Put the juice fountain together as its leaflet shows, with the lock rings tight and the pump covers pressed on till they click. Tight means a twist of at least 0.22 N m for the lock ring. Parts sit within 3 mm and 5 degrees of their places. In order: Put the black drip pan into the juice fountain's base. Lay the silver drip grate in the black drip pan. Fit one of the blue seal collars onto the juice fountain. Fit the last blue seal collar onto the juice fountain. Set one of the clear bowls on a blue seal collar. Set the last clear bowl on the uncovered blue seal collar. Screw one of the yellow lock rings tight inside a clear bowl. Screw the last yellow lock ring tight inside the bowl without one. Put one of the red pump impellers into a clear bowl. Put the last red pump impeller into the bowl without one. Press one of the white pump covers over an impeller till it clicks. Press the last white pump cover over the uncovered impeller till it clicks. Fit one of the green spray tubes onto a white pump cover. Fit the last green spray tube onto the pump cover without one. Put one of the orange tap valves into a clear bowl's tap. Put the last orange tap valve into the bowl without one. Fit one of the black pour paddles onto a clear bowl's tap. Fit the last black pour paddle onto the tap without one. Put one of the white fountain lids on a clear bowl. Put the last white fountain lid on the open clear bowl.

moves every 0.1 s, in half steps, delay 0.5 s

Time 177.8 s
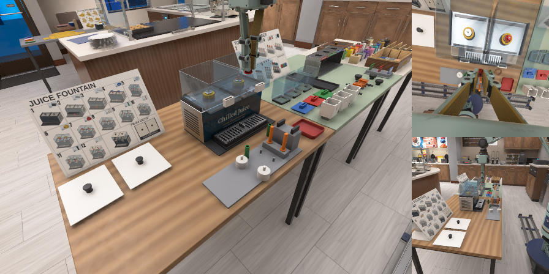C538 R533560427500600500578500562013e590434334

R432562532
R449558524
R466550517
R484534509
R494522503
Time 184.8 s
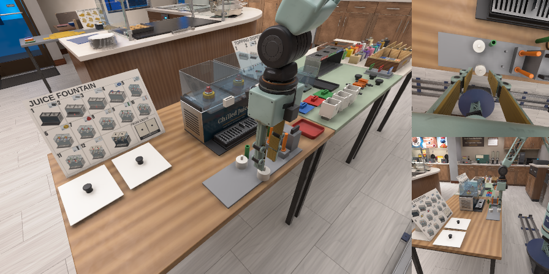C538 R541617370500600500578500562052e581432323

R500526500
R499514501
R500504500
hold
R500500500500502500478
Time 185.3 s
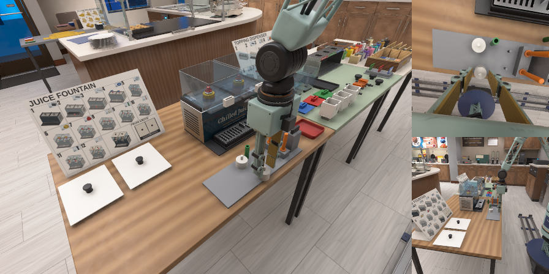C538 R541626370500600500578500562052e576437329

hold
R500500500500500500500
hold
hold
hold
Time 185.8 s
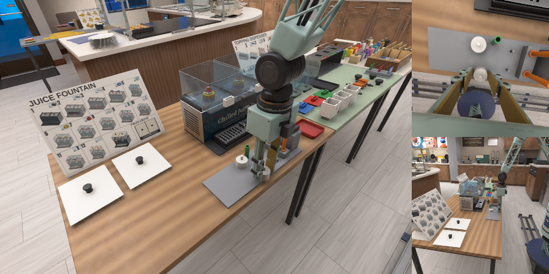C538 R541630370500600500578500562052e575439331

R500492500
R500482500
R500466503
R498454507
R499442520
R497434535
